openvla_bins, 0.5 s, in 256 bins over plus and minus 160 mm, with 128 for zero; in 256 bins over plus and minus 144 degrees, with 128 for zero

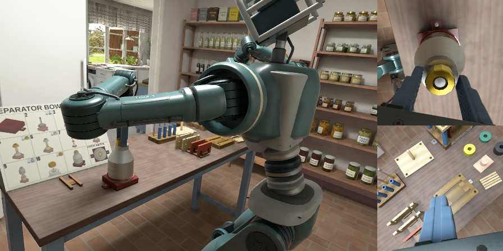R 203 -225 1217, -28 61 74, 93 0 36, 0. L -231 52 838, -12 95 27, -47 -29 83, 46. Base. Camera 470, 10 -95 -28

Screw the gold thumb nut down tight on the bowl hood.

128 128 128 128 128 128 8 132 93 109 128 128 128 106 128 128 128
